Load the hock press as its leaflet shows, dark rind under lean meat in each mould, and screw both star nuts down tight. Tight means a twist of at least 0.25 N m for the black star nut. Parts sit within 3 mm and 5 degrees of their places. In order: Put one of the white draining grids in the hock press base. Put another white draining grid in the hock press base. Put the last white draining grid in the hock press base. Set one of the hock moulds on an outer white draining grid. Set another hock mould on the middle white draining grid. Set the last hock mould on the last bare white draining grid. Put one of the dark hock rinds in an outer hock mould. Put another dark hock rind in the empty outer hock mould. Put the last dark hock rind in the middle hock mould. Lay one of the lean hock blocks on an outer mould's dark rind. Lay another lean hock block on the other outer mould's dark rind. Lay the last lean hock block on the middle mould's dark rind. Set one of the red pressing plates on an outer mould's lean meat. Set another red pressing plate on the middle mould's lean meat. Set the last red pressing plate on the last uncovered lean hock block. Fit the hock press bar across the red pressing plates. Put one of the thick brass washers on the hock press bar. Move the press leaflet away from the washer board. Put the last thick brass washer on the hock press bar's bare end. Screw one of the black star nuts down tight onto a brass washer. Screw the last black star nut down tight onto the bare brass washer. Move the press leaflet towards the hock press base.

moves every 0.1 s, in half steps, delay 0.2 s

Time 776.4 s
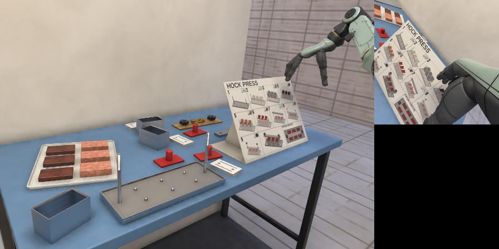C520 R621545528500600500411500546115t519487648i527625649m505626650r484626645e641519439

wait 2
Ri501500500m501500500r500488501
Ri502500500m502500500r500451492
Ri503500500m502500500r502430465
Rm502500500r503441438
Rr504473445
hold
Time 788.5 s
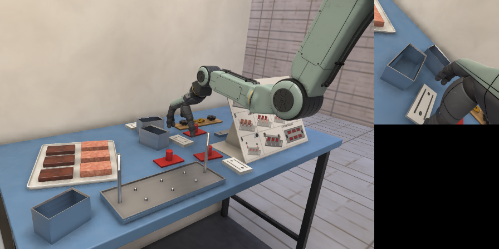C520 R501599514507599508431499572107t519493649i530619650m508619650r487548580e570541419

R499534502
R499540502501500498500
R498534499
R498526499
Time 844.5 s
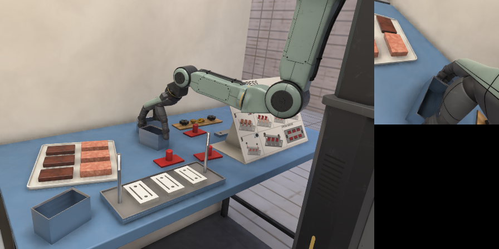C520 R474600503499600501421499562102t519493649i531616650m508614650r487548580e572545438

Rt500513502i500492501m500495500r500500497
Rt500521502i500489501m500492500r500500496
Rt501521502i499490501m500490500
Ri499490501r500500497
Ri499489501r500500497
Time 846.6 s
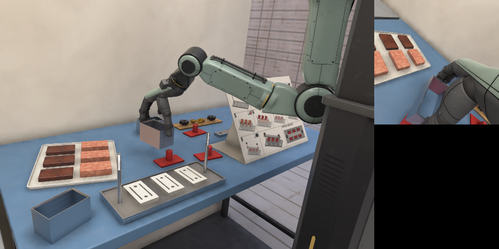C520 R482583466499600502429498570097t519497649i531613650m508613650r487552567e592544431

R571508425498508499500
R572510434498506499500
R569514444499506498500
R560516454499506498500
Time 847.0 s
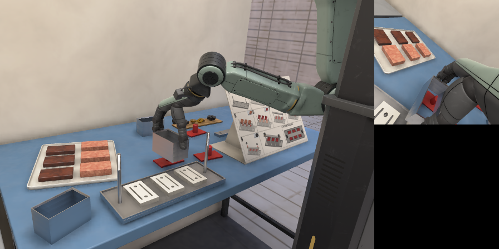C520 R496585448498600502434497575097t519497649i531613650m508613650r487552567e607541437

R548520465497504497500
R529526480497502497500
R513526491
R503516497
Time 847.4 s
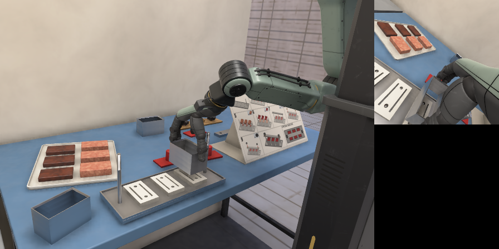C520 R508589439499600501437498577097t519497649i531613650m508613650r487552567e613538446

R501506498500500500500
hold
hold
R501502498
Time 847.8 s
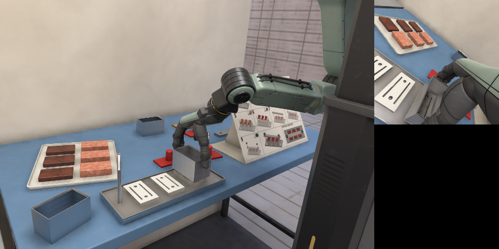C520 R509592438499600501437498578097t519497649i531613650m508613650r487552567e613538446

R501506498501502498500
R501510498
R500510500
R500510500
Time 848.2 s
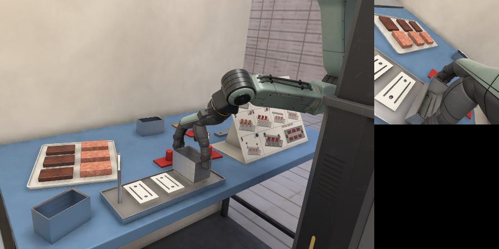C520 R509593438500600502438499578097t519497649i531613650m508613650r487552567e612538446

R500512500
R500510500
R500508500
hold
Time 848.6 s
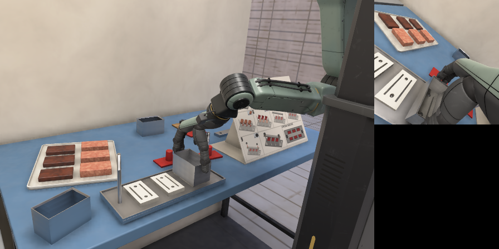C520 R509596438500600502438499578097t519497649i531613650m508613650r487552567e612538446

hold
R500500500
hold
Rt500514502i500492501m500492500
Rt500505501i500497500m500497500
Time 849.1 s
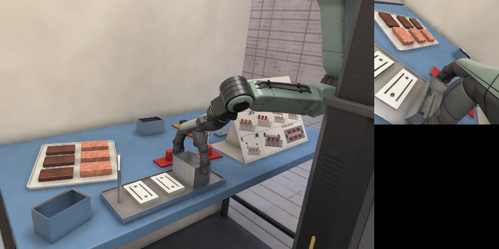C520 R509597438500600502438499578101t519494649i531614650m508614650r487552567e612538446

Rt500499500i500501500m500501500
hold
Ri500501500m500501500
Rt500500501i500501500m500501500
R500502500t500498500i500503500m500502500
Ri500502500m500502500
R500498500
R500482500
R498466501502498501500
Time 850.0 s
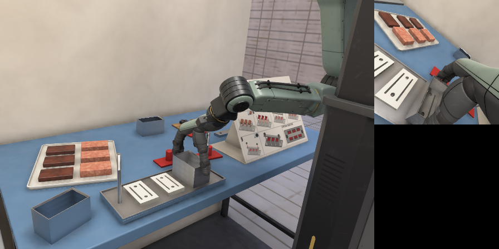C520 R509597438500600502438499578106t519492649i531617650m508617650r487552567e612538446

R483458509500492500500i500502500m500503500r500498504
R464460521500486500500r500497507
R444472531500480500500t500501500r500497509
R434486536500476500500r500498508
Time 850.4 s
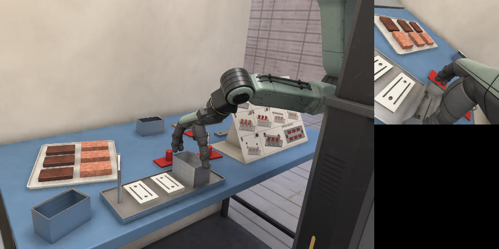C520 R507589440500600502434499575107t519492649i531618650m508619650r487551569e612539443

R428494543500474500500
R427498549501472502500r500500503
R425500552501468502500t500499500
R424502558501466502500r500500501
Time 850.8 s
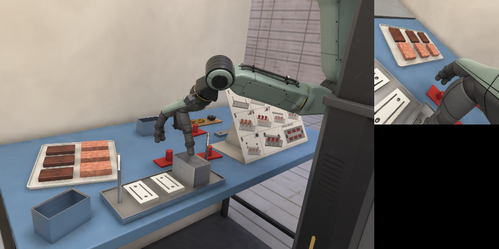C520 R492586448500600501421500562107t519493649i531619650m508620650r487548578e602542433

R424502563501466502500
R431500569499464502500
R438500573499464502500
R447502576501466502500
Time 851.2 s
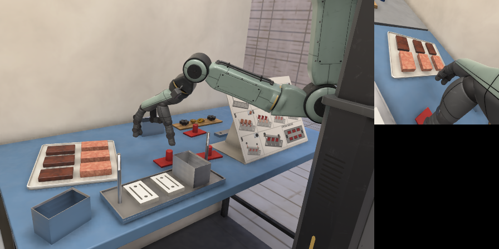C520 R475587461499600501408499539108t519492649i531619650m508620650r487548579e584545431

R457502579501464502500
R467500582500464500500
R474500586500466500500
R481502588502466501500
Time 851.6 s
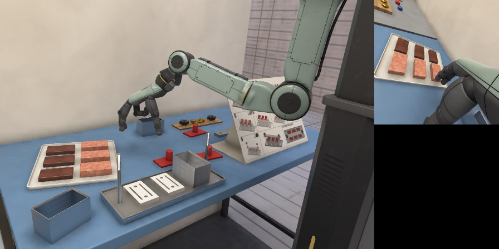C520 R464587479499600500401498511108t519492649i531619650m508620650r487548579e567544440

R490502593502464501500
R499500598500464500500
R507500600500464500500
R511500602500466500500
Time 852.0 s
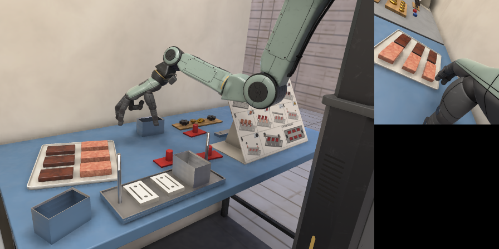C520 R461587499498600500401498484108t519492649i531619650m508620650r487548579e554540455

R515500601500466500500
R518500593502468501500
R517500582502474501500
R513500567501480498500
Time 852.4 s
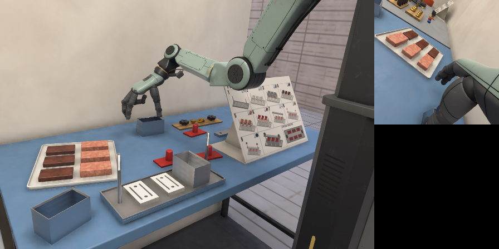C520 R463588521498600499409498458108t519492649i531619650m508620650r487548579e544530475

R511498547501484498500
R505498525
hold
hold
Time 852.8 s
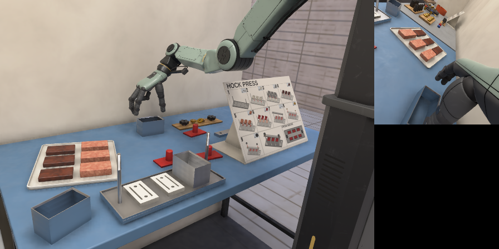C520 R466588534498600499416498445108t519492649i531619650m508620650r487548579e540521487

hold
hold
R502522499t500498500i500503500m500502500
R504542499t501497499i500501501m500504500
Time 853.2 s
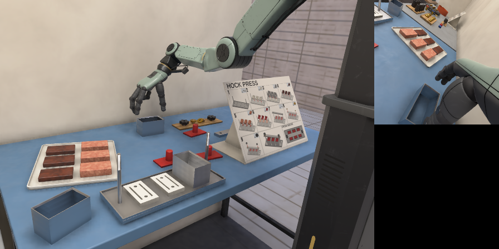C520 R466588534499600499416498445108t519492649i531619650m508620650r487548579e540521487

R502546499i500501500
R500540500i500502500
R500532500t500499500
R500522500
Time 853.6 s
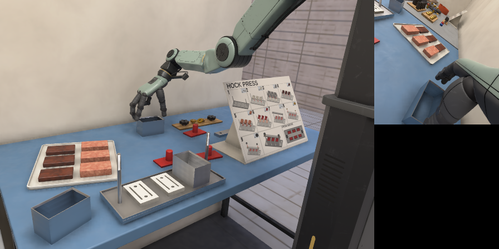C520 R467596534499600499416498445113t520490648i531620651m508623650r487548579e539520488

R502510501i500503499
hold
R500500500
Ri500502499
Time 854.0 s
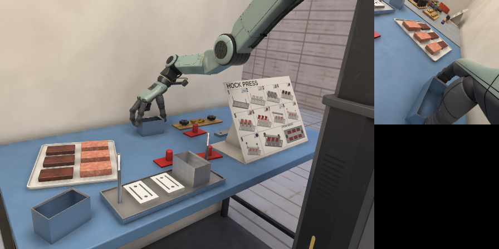C520 R467600534499600499416498445115t520489648i531622650m508624650r487548579e538519489

Rt500501500m500498500
Rt500504501m500495500
hold
Rt500501500m500495500
Rm500495500
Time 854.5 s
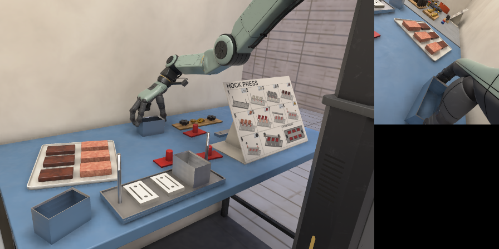C520 R467600534499600499416498445111t520490648i531620651m508620650r487548579e538519489

Rm500495500
Rm500495500
Rm500495500
Ri500504499m500495500
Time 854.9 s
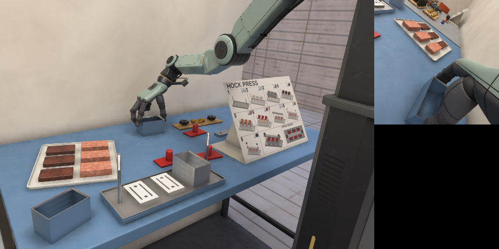C520 R467600534499600499416498445107t520490648i531620651m508614650r487548579e538519489

Rt500503501m501500500
Rt500511502i500499500m500497500r500500499
Rt500518503i500494502m500493500r500500496
Rt500522503i500491503m500489500
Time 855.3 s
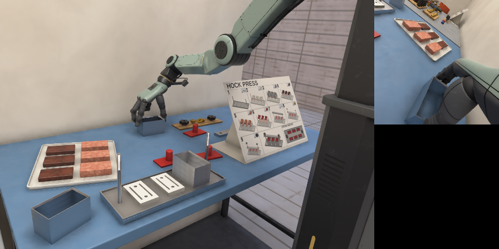C520 R467600534499600499416498445107t520491648i531623650m508612650r487548579e538519489

Rt500518502m500487499r500500496
Rr500500497
R500498500i499493501r500500497
R500492500t499518502r500501497
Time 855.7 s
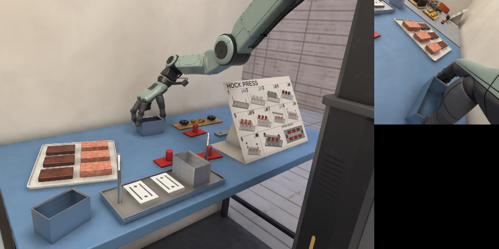C520 R467600534498600499416498445101t520496649i531619651m508613650r487548575e538519489

R501478496r500501497
R503468490500504500500
R506468475500510500500t500520502i501498500r500501497
R508474461500514500500
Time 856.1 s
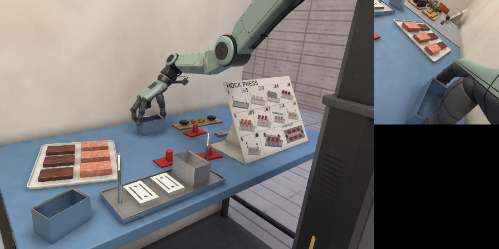C520 R467597534499600499416498446100t519495649i530615652m508611650r487549571e540522486

R510478453500518500500
R513480445500520500500t501520502r499502499
R517482438500524500500
R516482434498526499500
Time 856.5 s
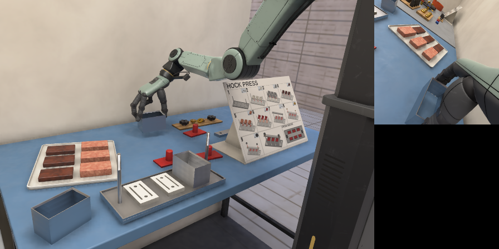C520 R469591525498600500410498456100t519495649i530615652m508611650r487550568e548532473

R516480426498528499500
R519480418500530500500
R521480410500534500500
R522478408500536500500
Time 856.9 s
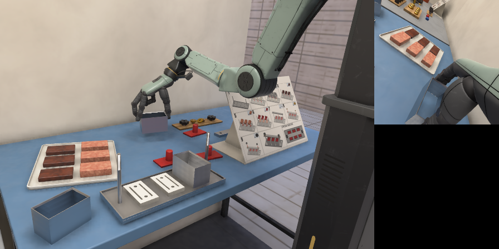C520 R473587509499600500403499476100t519495649i530615652m508611650r486552568e559541454

R522478406498536499500
R522478406498534499500
R522478406500534500500
R522478408500536500500
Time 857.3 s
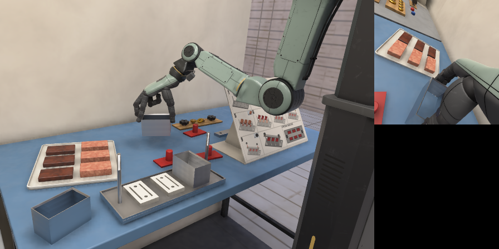C520 R478582489499600500400499504100t519495649i530615652m508611650r486552568e574545436

R521480412498534501500t502520503m499489500
R519482418498530501500
R516484426498528499500
R515484429498528499500
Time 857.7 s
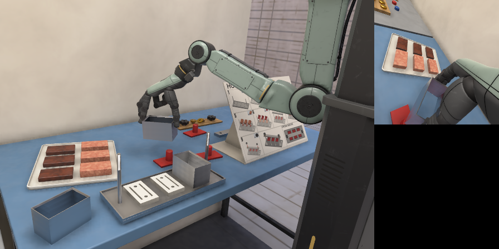C520 R482577469498600501405498530100t520494649i530615652m508611650r486552568e590544428

R514484433498526499500
R515484436498524499500
R515484436500524500500
R515488436500526500500
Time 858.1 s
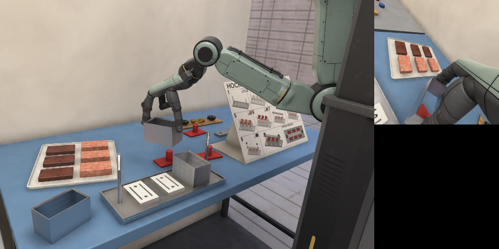C520 R486574453499600501413498550100t520494649i530615652m508611650r486552568e597543432

R516496434498526499500
R514504433497524497500
R514514433497524497500
R512538439499524498500
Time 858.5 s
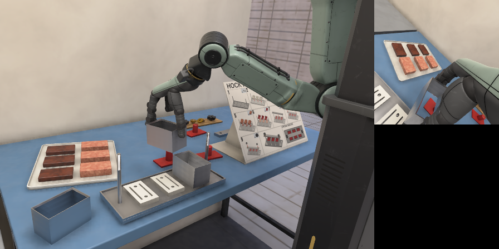C520 R490572439498600502425497566100t520495649i530615652m508611650r486552568e595543438

R511562449499520498500t500520502i500499500
R508568467499512498500
R505562485498506499500
R502550494
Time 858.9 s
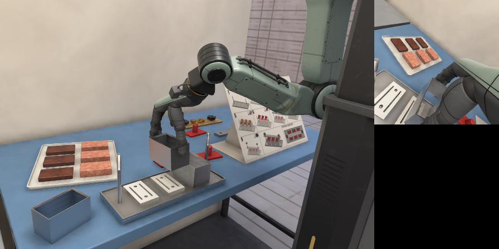C520 R492582426499600502437497578100t520495649i530616652m508611650r486552568e592544440

R501534498
R500518500
hold
hold
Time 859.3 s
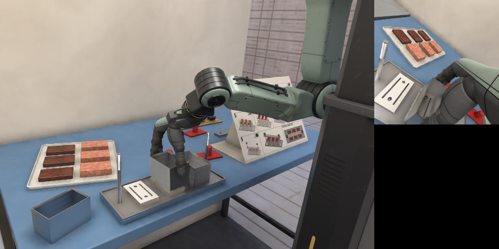C520 R493592425499600502438498579100t520495649i530616652m508611650r486552568e592544440

R500500500500498506500t499519502i501499500
R501500498503498511500
R501502498
R500506500501500502500
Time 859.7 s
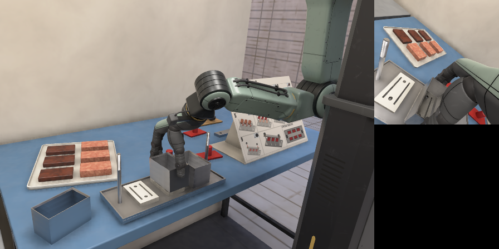C520 R492592425496600502438496578100t520495649i530616652m508611650r486552568e594543442

R500512500
R500514500
R500510500
R500508500
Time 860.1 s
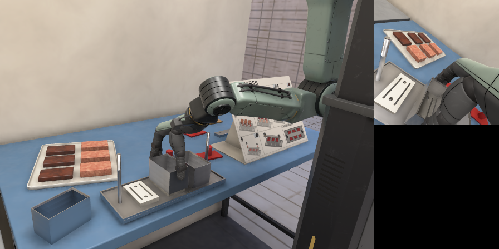C520 R492594425494600503438493578100t519495649i530616652m508612650r486552568e594543442

hold
hold
R500502500t500514502m500491499
Rt500505501i501500500m500497500
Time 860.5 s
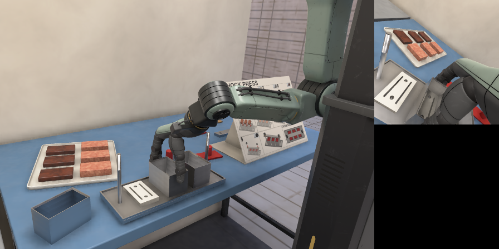C520 R492596425493600503438493578100t519494649i530616652m508611650r486552568e594543442

R500498500t500499500i500501500m500501500
R500484500
R500464500i500502499m500501500
R499444498500496500500
R492432493500490500500i500501500
R474430482500476500500i500505499m500504500r500498505
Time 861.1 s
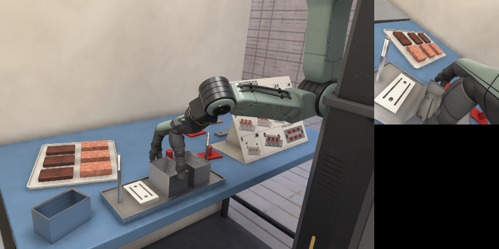C520 R492590425493600503437493578102t519493649i530615652m508613650r486552568e594543442

R457434468501460498500i501507498m500507500r500499506
R445448460501448498500t500499500r500499506
R442466457499444498500r501499506
R443478455499444498500i500504498r501498505
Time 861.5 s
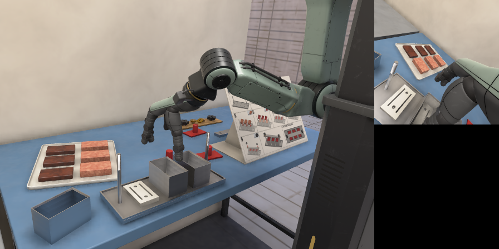C520 R485575420494600502421494561105t519493649i530617652m508618650r486550573e589544439

R441486455500442500500i500505498r501498504
R440490457500442500500i500507498r500499502
R440492457498442499500
R441492455498442499500i501506498
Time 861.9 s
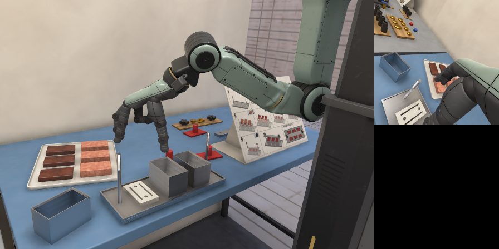C520 R472571410495600500402496521106t519492649i530616652m508620650r487548579e580545434

R443492455500444500500
R443492455500444500500
R441494455500442500500
R441500455498442499500
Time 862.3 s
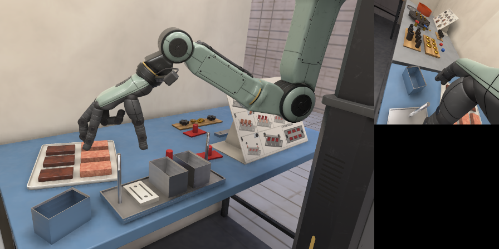C520 R459569400497600499403497477107t519492649i531618651m508620650r487548579e565544430

R441508455499444498500
R442522457501444498500
R446538458500446500500
R458558466500458500500
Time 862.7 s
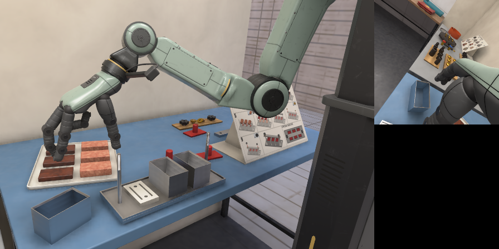C520 R446569390499600499422498437107t519492649i531617652m508620650r487548579e545539427

R470574476500470500500
R485570487498484501500
R495554494498494501500
R502534499
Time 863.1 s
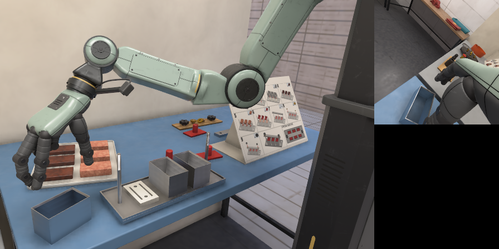C520 R437583383499600499444499417107t519492649i531617652m508620650r487548579e534535426

hold
hold
hold
R501520498t500497499i500506498m500504499
